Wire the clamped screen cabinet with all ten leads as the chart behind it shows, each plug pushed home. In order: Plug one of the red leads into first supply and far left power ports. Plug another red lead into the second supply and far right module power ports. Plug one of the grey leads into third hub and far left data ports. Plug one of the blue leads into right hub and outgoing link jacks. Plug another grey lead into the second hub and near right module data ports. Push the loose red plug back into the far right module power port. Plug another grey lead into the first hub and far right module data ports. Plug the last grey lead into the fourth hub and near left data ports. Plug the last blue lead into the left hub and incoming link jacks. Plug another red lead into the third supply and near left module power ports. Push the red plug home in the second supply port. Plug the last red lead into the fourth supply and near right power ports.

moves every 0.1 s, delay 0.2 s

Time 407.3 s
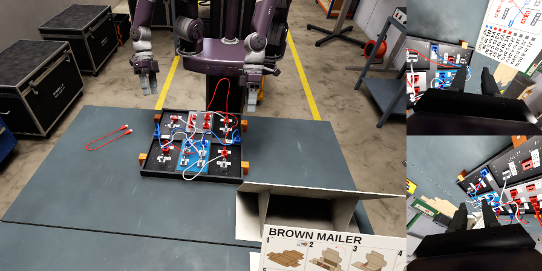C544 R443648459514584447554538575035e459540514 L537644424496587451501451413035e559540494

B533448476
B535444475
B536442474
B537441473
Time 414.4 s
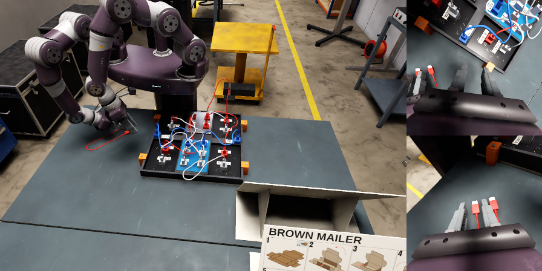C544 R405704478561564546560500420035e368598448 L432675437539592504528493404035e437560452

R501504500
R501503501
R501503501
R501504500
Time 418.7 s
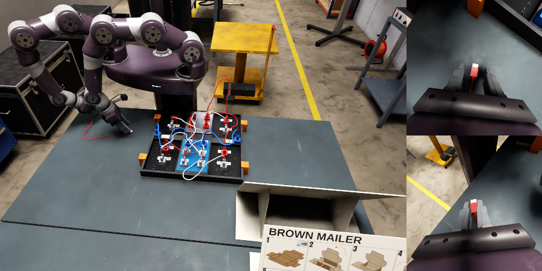C544 R377701504562564545559500420017e338594475 L413704469541590512528500404044e416587468

L502504500499501500500
L501504500
L501505501500500500500
L501505501
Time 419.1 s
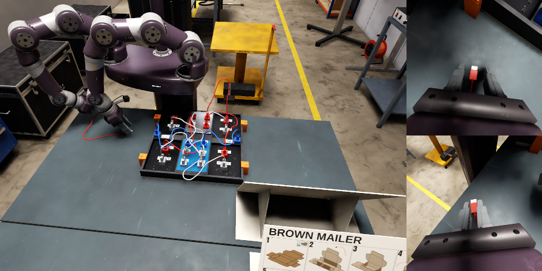C544 R377701504562564545559500420017e338594475 L414706469541591511526500404044e416588468

L501504500
L501503500
L501503501
L501503501
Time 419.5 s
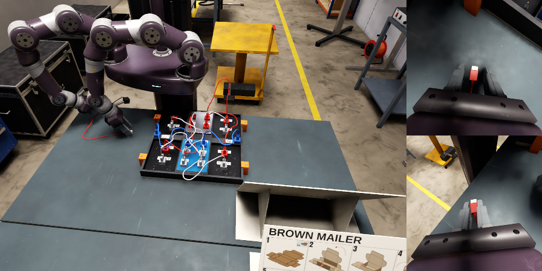C544 R377701504562564545559500420017e338594475 L414708469541591511527500404044e415590468

L501504500
L501499500
hold
hold
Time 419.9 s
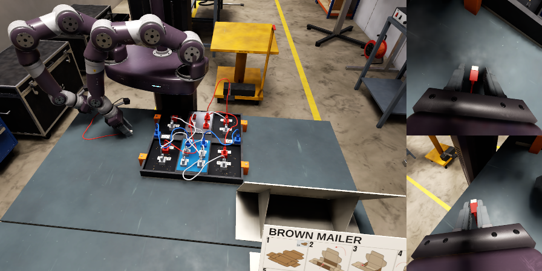C544 R377700504562564545559500420017e338594475 L414708469541591511527500404044e415590468

hold
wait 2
L501499501500500500460
L501499501500500500460
L501500501500500500464
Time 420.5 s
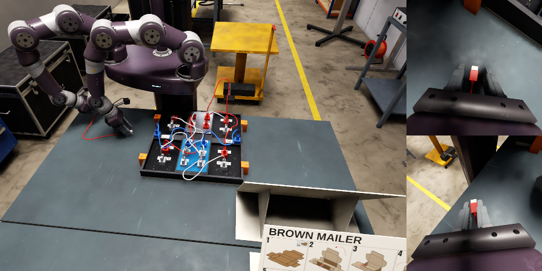C544 R377701504562564545559500420017e338594475 L414708469541591511527500404044e415590468

hold
hold
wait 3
L502492500
R500498499499499501500 L501484499500501501500
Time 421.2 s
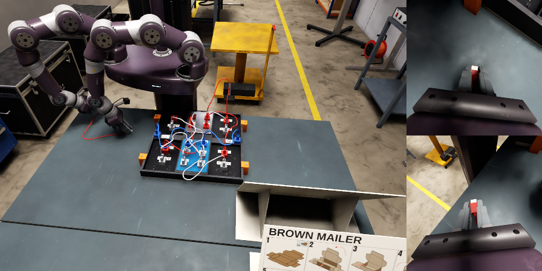C544 R377701504562564545559500420017e338594475 L414708469541591511527500404017e415590468

R493492491493496502500 L495478492500505503500
R484484482487493504500 L489475483499509504500
R476475472481489507500 L483469475498514505500
R472469467477485509500 L480463471498517506500
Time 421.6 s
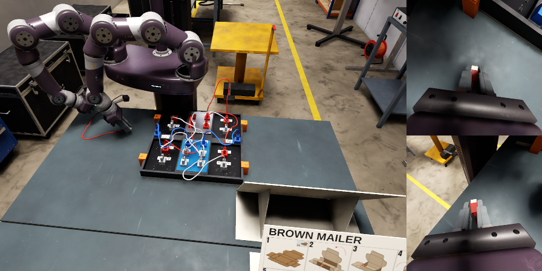C544 R374698501558569543563496422017e340587475 L413701467539592509522501402017e418583467

R471466464475483511500 L480459470497519507500
R473465465476481511500 L482459471495519507500
R477464467478480511500 L484461473494519505500
R482465471479479510500 L486464475494519504500
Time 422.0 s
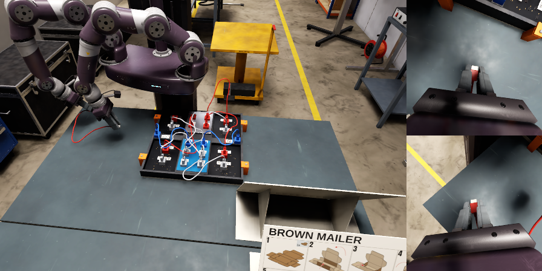C544 R362686487538588527580483443017e352563479 L404686454530595498497499400017e424570466

R490468476481476508500 L488467475494520503500
R498471480483474507500 L491472475494521502500
R504476484485472506500 L494480476494521500500
R507481488487472505500 L497487479494520498500
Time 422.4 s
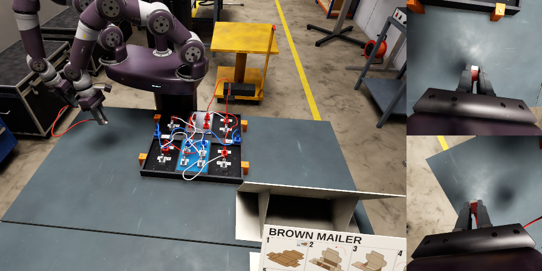C544 R355672475519598509596483478017e365548486 L398671443522596483469490406017e429561466

R507487491490476504500 L499492482495518497500
R506492494493482503500 L500496487496514497500
R504496498496490502500 L500499494498508499500
L500500499499503500500
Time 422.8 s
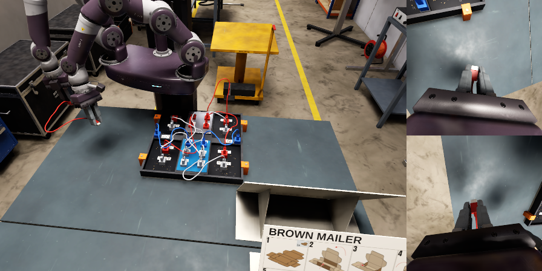C544 R357665470511599498598490518017e373543491 L396666435518594471444486418017e430560466

R501499500
hold
B499500500
B493500500
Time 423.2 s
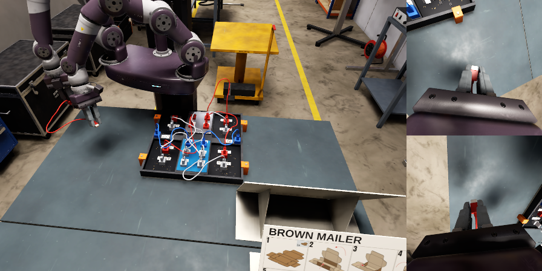C544 R358664469510599496597491523017e373543491 L396666434517593469440485422017e430560466

L502499501 B481500500
B468500499
B456499498
B446499498
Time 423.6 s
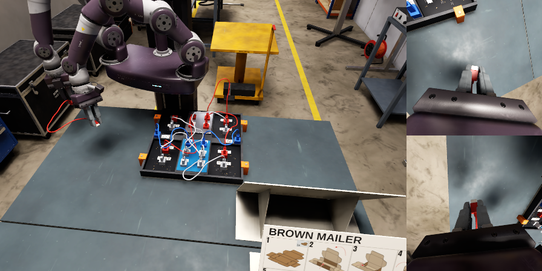C544 R359664473510599497597491523017e376543499 L397667438518594470440486421017e433560473

B440499499
L501499500 B438499499
B439499498
B443500498
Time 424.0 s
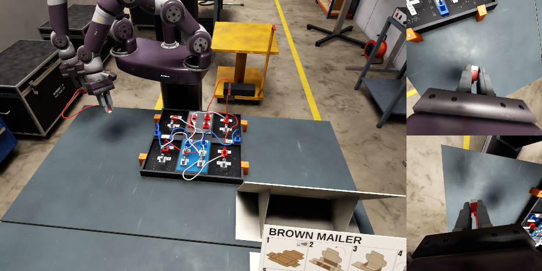C544 R367664498510599496597492523017e383543522 L405666462517593469439485422017e440560497

B449500499
R501499499 B458500499
B471499499
B485500499
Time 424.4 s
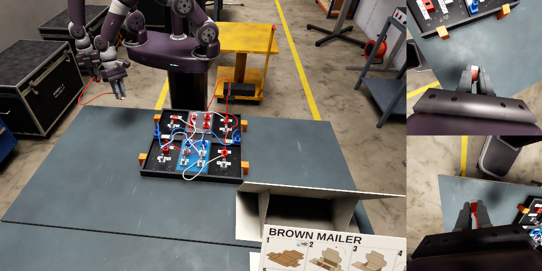C544 R374664520510599496597492522017e390543543 L412666484517593469439485422017e447560517

hold
hold
hold
hold
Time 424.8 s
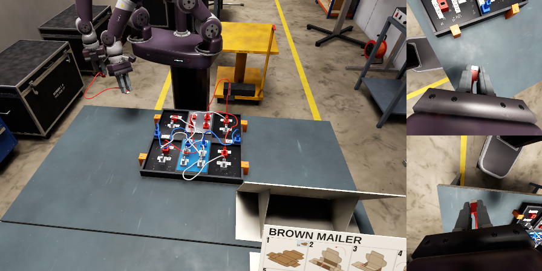C544 R376664525510599496597491522017e392543546 L414666489517593469439485422017e448560520

hold
hold
hold
hold
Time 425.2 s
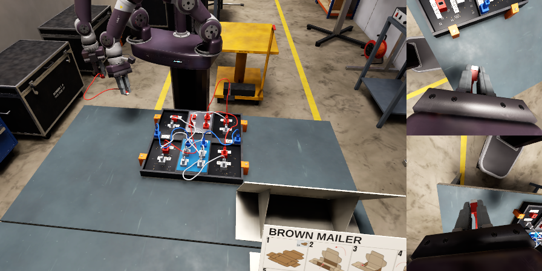C544 R376664525510599496597492522017e392543547 L414666489517593469439485422017e448560521

R503499497498492502500 L500500494499506499500
R504498494496482504500 L499501488497512498500
R506498492495474506500 L497502482496517497500
R506498490494469507500 L495502478495521496500
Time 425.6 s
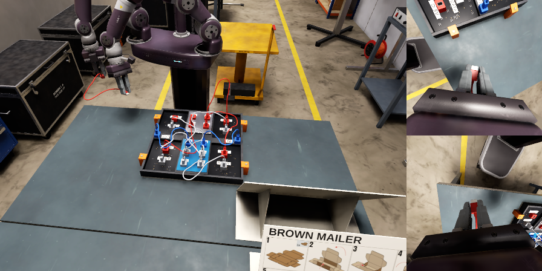C544 R376664524508600495595494530017e393543546 L413667487516593467434485426017e448561520

R505499489494467508500 L492501476494523497500
R503501488495466510500 L490500475494523498500
R501505488496467511500 L488499476494522498500
R500510488498467513500 L486501476494522498500
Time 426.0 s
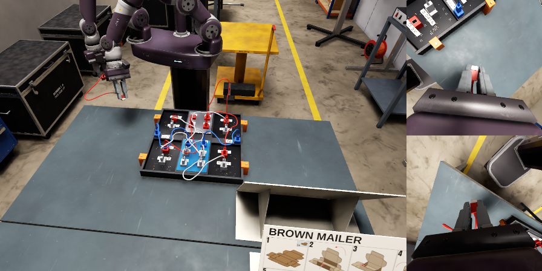C544 R378664519501599489572507569017e397543547 L410668477509590457414485450017e448563517

R497521488500468515500 L487508478495522497500
R494533488501469517500 L490516479497522496500
R490542486501472519500 L494526483499522496500
R487546486501474522500 L498532487500521495500
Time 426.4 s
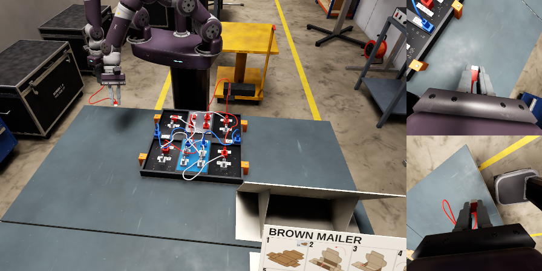C544 R377672514488598485528518594017e394549536 L405671468498587450403487481017e446567513

R484545487501476526500 L503536492501519495500
R482538488501478528500 L504536495502517495500
R481531489500480530500 L505535497502517495500
R483523490499482530500 L504531497502515496500
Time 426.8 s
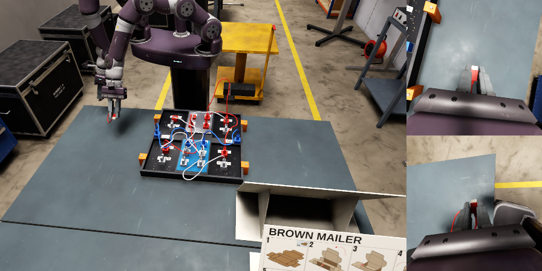C544 R370691508463591479484516597017e391572516 L404685462491588453401495510017e444577506

R488515493500485527500 L504526498502513498500
R493508496500489521500 L503520497502509499500
R497503499500494512500 L498518488501505499500
L494520479
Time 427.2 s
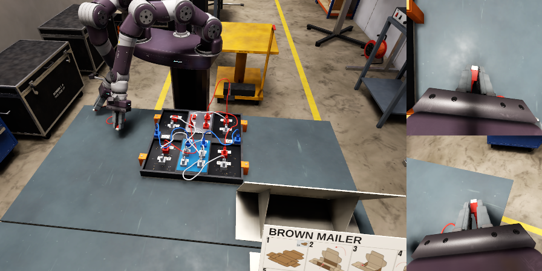C544 R363700504438571467456503590017e395593507 L405698461487590458405500530017e443585502

R500499500 L493517477
L494512482500500501500
L496506489
L499503495500500501527
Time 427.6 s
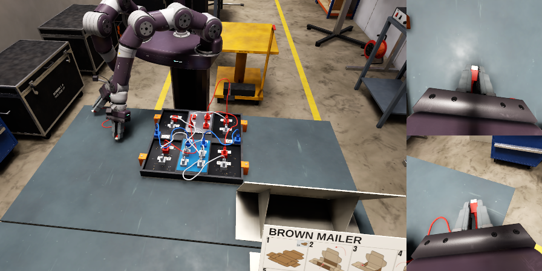C544 R363701503435567465453501588017e395595507 L403706453487591460406501533017e442595496

R501499501 L500500498
hold
L501499500
hold
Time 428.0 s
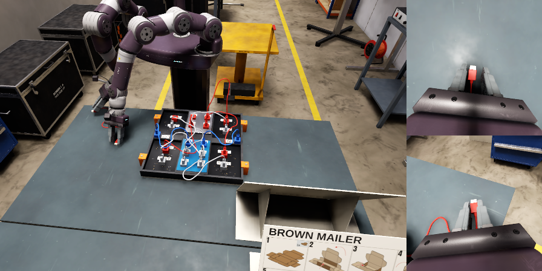C544 R363701504435567465453501588017e395595507 L402707451486591460406500533044e442596495

L501495500
L502492501
L502492501498500500500
R501499501499499501500 L502494501495500501500
L502494502493500503500
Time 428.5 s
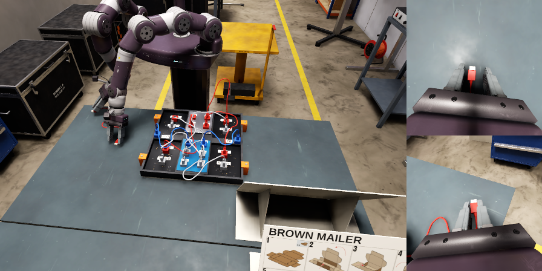C544 R363701503435567465453501588017e395595507 L402706450486590460406500533044e442594496

L501493503491500504500
L502492504488500504500
R501500501500499501500 L502492505485500505500
R501500502 L502493507480500507500
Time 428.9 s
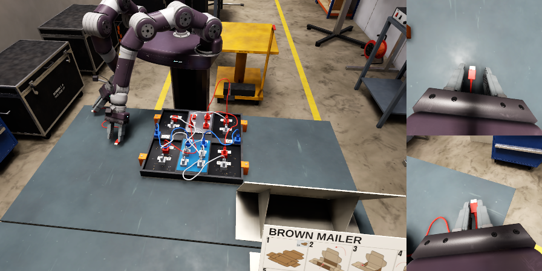C544 R363701504434566463452501588017e395596507 L402703451482585450406500533044e444594500

R502500502499499502500 L503495508478500508500
L502497507481500508500
R501499501499499501500 L502498505486500506500e496517511
L502499503492500503500e496510505
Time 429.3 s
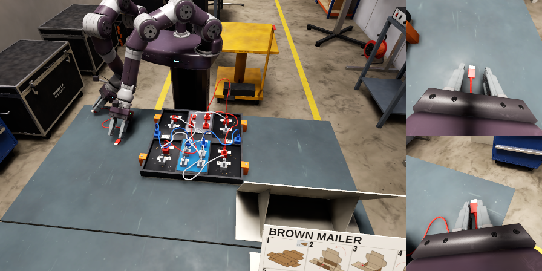C544 R363701504434565462451501587017e395598507 L403701454475565429406500533044e445601509

hold
hold
hold
hold
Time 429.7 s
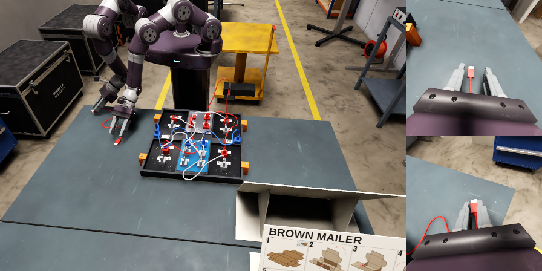C544 R363701504434564461450501587017e395598507 L403701455472557423406500533044e444603511

L501500500500499500500
L502502498500498499500
L503503497500497499500
L504504496500497500500
L503503496500497500500
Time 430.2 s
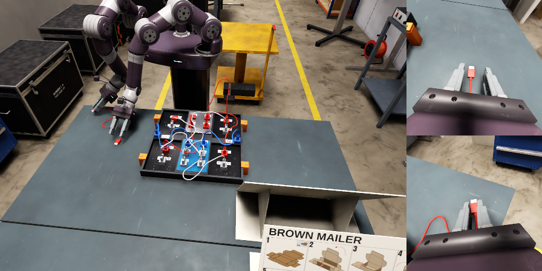C544 R363701504434564461450501587017e395598507 L404702454474557422405500531044e443604510

L502503497
L502504500
L502504501
L501504501
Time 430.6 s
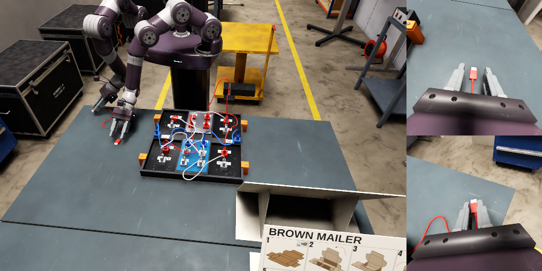C544 R363701504434564461450501587017e395598507 L404704452477557421404501528044e443607510

L501504500
L501504500
L501503501
L501503501
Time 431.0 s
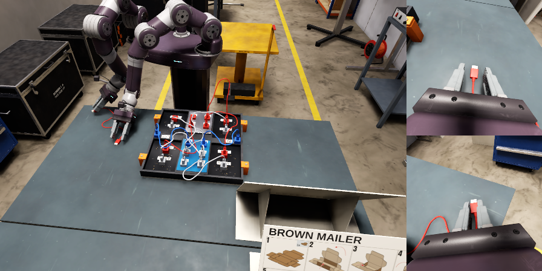C544 R363701504434564461450501587017e395598507 L404706452477557421404501528044e443609510

L501503501
L501503500
L501503500
L501499500
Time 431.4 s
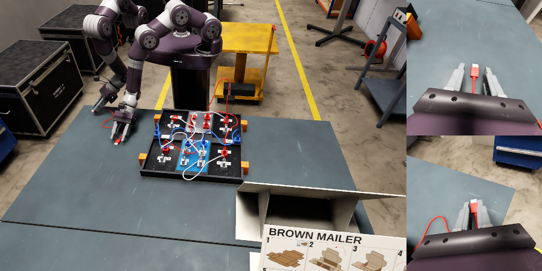C544 R363701504434564461450501587017e395598507 L404708453477557421404501528044e442610510

hold
hold
hold
hold
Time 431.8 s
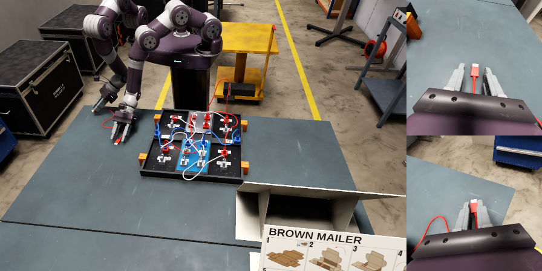C544 R363701504434564461450501587017e395598507 L404708453477557421404501528044e442610510

hold
L501499500500500500460
L501499500500500500460
L501499500500500500460
L501499501500500500491
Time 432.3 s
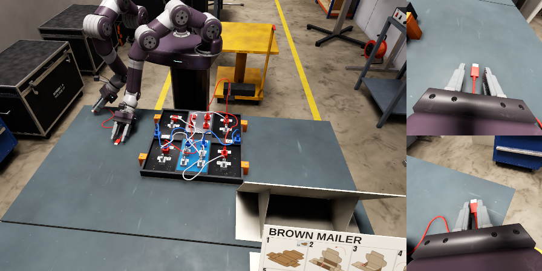C544 R363701504434564461450501587017e395598507 L404708452477558421404501528018e442610510

L501499501500500501491
L501499501500500501492
hold
hold
hold
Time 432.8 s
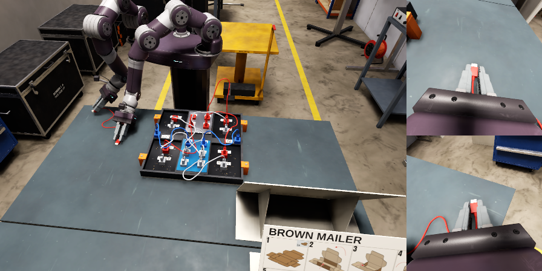C544 R363701504434564461450501587017e395598507 L404708453477557421404500528017e443610510

hold
L501491500
R502498501500500499500 L501483500
R509495501500502492500 L500480498501500500500
R519490502500505483500 L499479496503501501500
R530481505502508475500 L499472493505502502500
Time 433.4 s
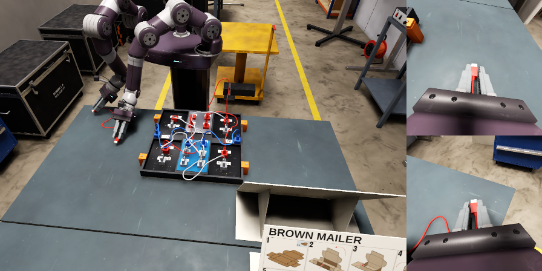C544 R364700504436567462451503587017e395595507 L404702452477558422404500529017e443605510

R540473509503510470500 L501464492506503502500
R545464513504510470500 L502459492506504502500
R547458515504510471500 L503456492507504503500
R545454517504510474500 L505454493507505503500
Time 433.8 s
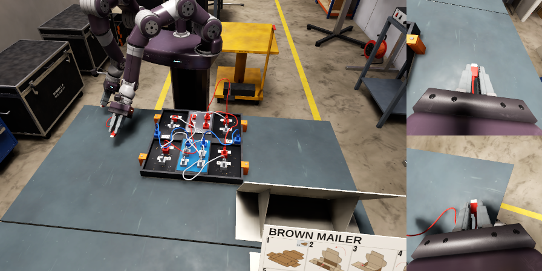C544 R379690507462588471468517593017e398570515 L404688449471563428406495533017e448590507

R542454516504511477500 L508452495507505502500
R537458515504513481500e521456552 L514452498507506501500
R531466512504514485500e521470549 L521455501507506500500
R526476506504516489500e516482531 L531458503508506499500
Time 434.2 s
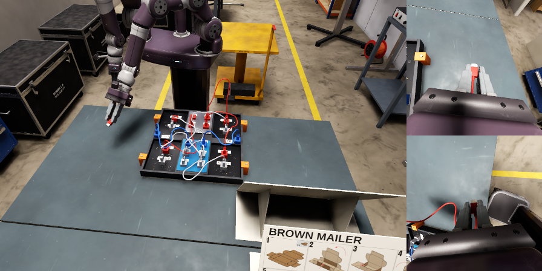C544 R396671514489597480490519598017e406546535 L407669447464569437409488539017e460571506

R521486500504519492500e512492513 L540462504509505497500
R518492490502520494500e510498503 L548466503509504496500
R517495483500521495500e510502502 L554468502509502495500
R517497480499521496500 L558474504509500495500
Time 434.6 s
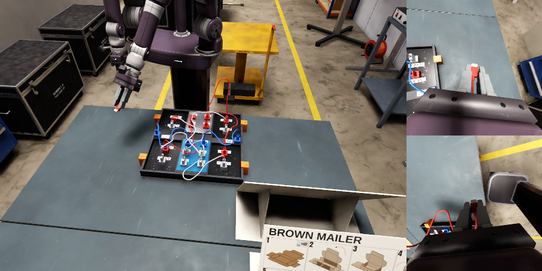C544 R405665514497599485519515597017e412541543 L422652448461577449412485544017e477554510

R517499481498521496500 L560481508509498495500
R517500482497521495500 L562490514511497495500
R518500484497520495500 L562497519513495494500
R519498486496519495500 L562501524514493494500
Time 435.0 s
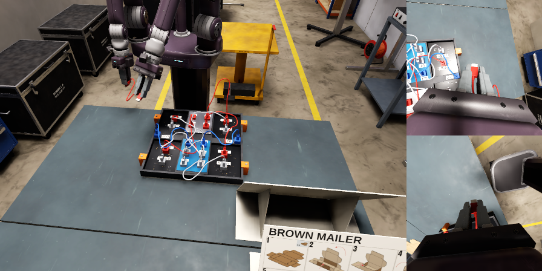C544 R411664506498599484549515586017e415542540 L447642452466585460410484541017e492542516

R520495487495519495500e510501504 L561503528515491495500
R522492486494518495500 L559504531517486497500
R523490485493515494500 L557504533519481498500
R522490483492512494500e508500510 L551506532521477500500
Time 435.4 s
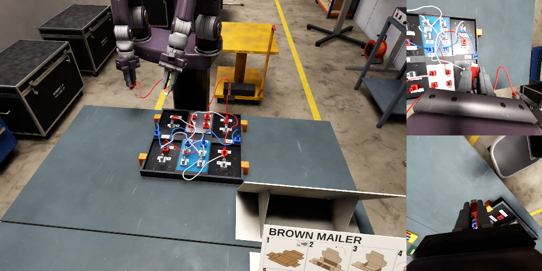C544 R419663499500598478572515568017e419543540 L472642463475594475405481524017e501535522

R520490483491510495500e506504514 L544509530521473501500e510497496
R519490481490506495500 L536512528521472502500e508498488
R520489480490502495500e506498500 L529514527521472503500e504500489
R524487477489497494500e506495493 L519516525520471505500e509507482
